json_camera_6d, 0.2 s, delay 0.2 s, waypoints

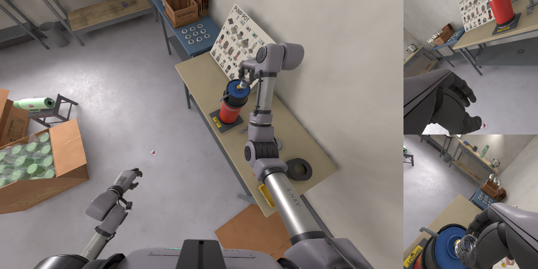R 204 -254 636, 0 36 93, -46 -83 31, 29, tips 15 25 124, 22 68 126, 5 70 125, -12 43 56, -28 40 51. L -338 238 713, 0 34 94, -17 93 -34, 26, tips 15 -26 124, 22 -67 125, 5 -68 125, -11 -40 66, -27 -38 60. Base. Camera 924, 0 -35 -94
{"right": {"position": [0.204, -0.254, 0.636], "rotation": [-0.886, 0.432, -0.167, -0.463, -0.829, 0.313], "gripper": 0.029, "thumb": [0.015, 0.025, 0.124], "index": [0.022, 0.068, 0.126], "middle": [0.005, 0.070, 0.125], "ring": [-0.012, 0.043, 0.056], "little": [-0.028, 0.040, 0.051]}, "left": {"position": [-0.338, 0.238, 0.713], "rotation": [0.985, 0.162, -0.058, -0.172, 0.926, -0.337], "gripper": 0.026, "thumb": [0.015, -0.026, 0.124], "index": [0.022, -0.067, 0.125], "middle": [0.005, -0.068, 0.125], "ring": [-0.011, -0.040, 0.066], "little": [-0.027, -0.038, 0.060]}, "base": [0.000, 0.000, 0.000]}

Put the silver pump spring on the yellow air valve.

{"right": {"position": [0.193, -0.267, 0.657], "rotation": [-0.884, 0.437, -0.168, -0.468, -0.827, 0.311], "gripper": 0.015, "thumb": [0.016, 0.037, 0.122], "index": [0.021, 0.062, 0.124], "middle": [0.005, 0.064, 0.123], "ring": [-0.012, 0.043, 0.056], "little": [-0.027, 0.040, 0.051]}, "left": {"position": [-0.338, 0.239, 0.713], "rotation": [0.985, 0.162, -0.060, -0.173, 0.925, -0.338], "gripper": 0.026, "thumb": [0.015, -0.027, 0.124], "index": [0.023, -0.067, 0.125], "middle": [0.005, -0.068, 0.125], "ring": [-0.011, -0.040, 0.066], "little": [-0.027, -0.038, 0.060]}, "base": [0.000, 0.000, 0.000]}
